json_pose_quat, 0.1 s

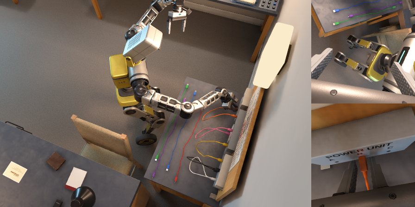R 665 -323 90, 52 -32 -79, -52 -85 0, 24. L 337 130 464, -20 -53 -82, -84 -34 43, 110. Base. Camera 132 -1011 1823, 0 43 -90, 98 -15 -8
{"right": {"position": [0.665, -0.323, 0.090], "rotation": [0.090, 0.910, -0.257, 0.311], "gripper": 0.024}, "left": {"position": [0.337, 0.130, 0.464], "rotation": [0.295, 0.817, -0.492, 0.053], "gripper": 0.110}, "base": [0.000, 0.000, 0.000]}

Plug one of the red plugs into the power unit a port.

{"right": {"position": [0.658, -0.320, 0.099], "rotation": [0.090, 0.910, -0.259, 0.311]}}
